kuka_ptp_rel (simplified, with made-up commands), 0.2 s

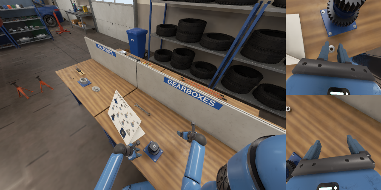R joints 37 -12 107 18 -64 147, 432 -403 127, 57 -8 -82, -14 -99 0, 85. L joints -25 -9 94 27 -67 119, 364 -22 60, 9 -51 -86, -98 -18 0, 30. Torso joints 839. Base. Camera 110 -13 947, 69 -11 -71, -16 -99 0

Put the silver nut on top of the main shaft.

L: PTP_REL {A1 0.18, A2 0.30, A3 -1.82, A4 0.35, A5 1.26, A6 -0.93}
